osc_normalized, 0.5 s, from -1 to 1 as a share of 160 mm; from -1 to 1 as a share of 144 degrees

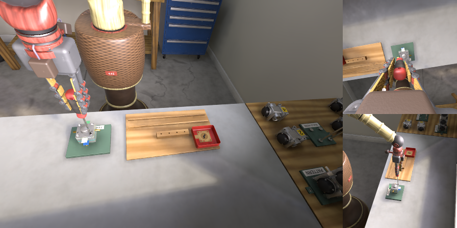R 635 -10 248, -2 -1 -100, -6 -100 1, 30. Camera 952 172 601, -61 17 -77, 12 98 13

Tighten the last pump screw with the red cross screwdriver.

[-0.007, -0.016, 0.000, 0.005, 0.001, -0.444, 0.67]
